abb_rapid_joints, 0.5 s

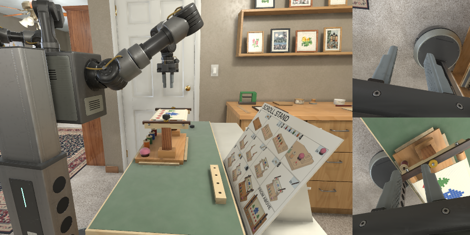R joints 153 52 -134 122 -82 35 -23, 399 -399 309, 0 0 -100, -15 -99 0, 31. L joints 153 52 -133 121 -82 35 -33, 400 400 309, 0 0 -100, 0 -100 0, 42. Torso joints 713. Base. Camera -652 -691 399, 94 22 -24, 23 -97 -1
T_ROB_R: MoveAbsJ [153.4,52.3,-133.9,122.0,-81.6,34.6,-23.3], vmax, fine, tool0;
T_ROB_R: g_MoveTo 31.1;
T_ROB_L: MoveAbsJ [152.7,52.3,-133.1,121.5,-82.4,34.5,-32.6], vmax, fine, tool0;
T_ROB_L: g_MoveTo 41.9;
Set_torso [713.4];
Set_base [0.0,0.0,0.0];

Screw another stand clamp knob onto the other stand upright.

T_ROB_R: MoveAbsJ [153.7,52.6,-134.0,122.1,-81.7,34.6,-23.4], vmax, fine, tool0;
T_ROB_L: MoveAbsJ [152.8,52.2,-133.0,121.7,-82.4,34.6,-32.3], vmax, fine, tool0;
Set_base [0.0,0.0,-13.9];
